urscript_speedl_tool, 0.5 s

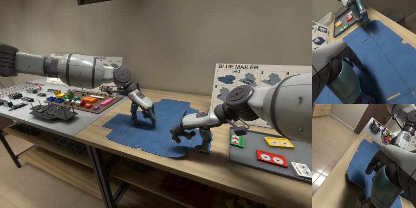R 104 393 442, -18 98 8, -89 -20 41, 33, tips 24 21 137, 24 95 139, 8 54 93. L -74 407 629, 1 100 0, -91 1 41, 55, tips 21 -7 153, 21 -109 155, 9 -54 92. Base. Camera 1279, -2 43 90, 100 4 0

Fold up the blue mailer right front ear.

speedl(in_tool([0.024, 0.036, 0.053, 0.00, 0.00, 0.00]), a=5) # right
rq_move(185) # right
set_thumb([0.000, 0.000, 0.000]) # right
set_index([0.000, 0.000, 0.000]) # right
set_middle([0.000, 0.000, 0.000]) # right
speedl(in_tool([0.000, 0.000, 0.000, 0.00, 0.00, 0.00]), a=5) # left
rq_move(134) # left
set_thumb([0.000, 0.000, 0.000]) # left
set_index([0.000, 0.000, 0.000]) # left
set_middle([0.000, 0.000, 0.000]) # left
set_base([0.000, 0.000, 0.000])
